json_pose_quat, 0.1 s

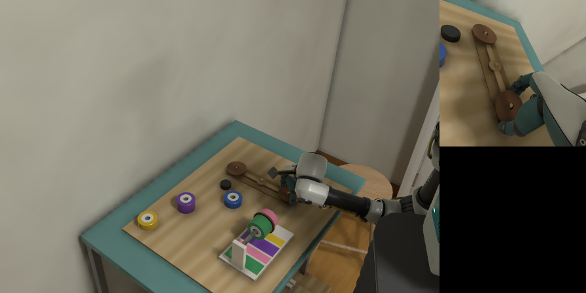R 355 -380 32, 0 0 -100, 34 -94 0, 62, tips 15 8 125, 23 84 126, 6 85 125, -9 40 63, -21 39 57. Base. Camera 367 663 1021, 16 -77 -62, -98 -21 2
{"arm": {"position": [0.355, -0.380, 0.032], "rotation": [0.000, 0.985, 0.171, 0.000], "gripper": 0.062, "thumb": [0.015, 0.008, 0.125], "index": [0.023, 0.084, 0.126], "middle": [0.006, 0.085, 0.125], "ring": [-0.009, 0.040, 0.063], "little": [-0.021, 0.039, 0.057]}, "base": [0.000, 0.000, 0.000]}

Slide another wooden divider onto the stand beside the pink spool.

{"arm": {"position": [0.356, -0.381, 0.033], "gripper": 0.046, "thumb": [0.016, 0.021, 0.124], "index": [0.024, 0.076, 0.125], "middle": [0.006, 0.079, 0.124], "ring": [-0.009, 0.040, 0.060], "little": [-0.020, 0.039, 0.055]}}
